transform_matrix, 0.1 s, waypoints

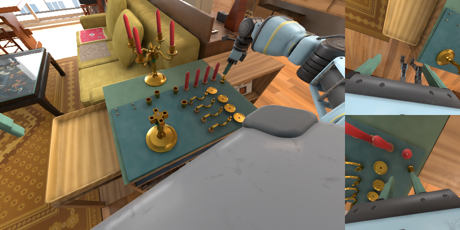R 555 -614 118, 12 8 -99, 48 -88 -1, 42. L 473 224 306, 0 0 -100, 0 -100 0, 110. Base. Head -32 54. Camera 198 -39 532, 50 -31 -81, -53 -85 0
right matrix: 0.869 0.481 0.119 0.555 0.475 -0.877 0.076 -0.614 0.141 -0.009 -0.990 0.118; gripper: 0.042
left matrix: 1.000 -0.001 0.000 0.473 -0.001 -1.000 -0.002 0.224 0.000 0.002 -1.000 0.306; gripper: 0.110
base: 0.000 0.000 0.000
head: -0.560 0.941

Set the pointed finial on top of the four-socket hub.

right matrix: 0.866 0.484 0.123 0.563 0.479 -0.875 0.071 -0.639 0.142 -0.003 -0.990 0.103
left matrix: 1.000 0.000 0.000 0.473 0.000 -1.000 0.000 0.224 0.000 0.000 -1.000 0.306
base: 0.000 0.000 0.001
head: -0.556 0.940
